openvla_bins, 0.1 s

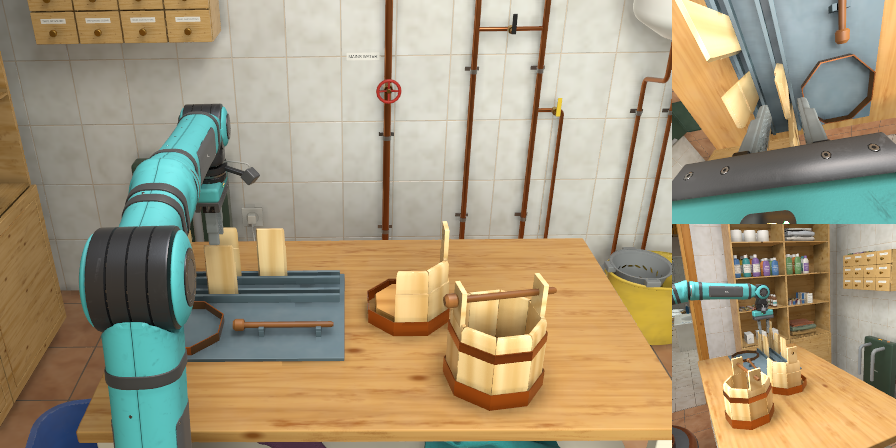R -239 19 1421, 2 89 46, -2 46 -89, 35. Camera 829, -2 -89 -46

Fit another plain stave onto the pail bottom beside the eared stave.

128 133 131 128 128 128 81
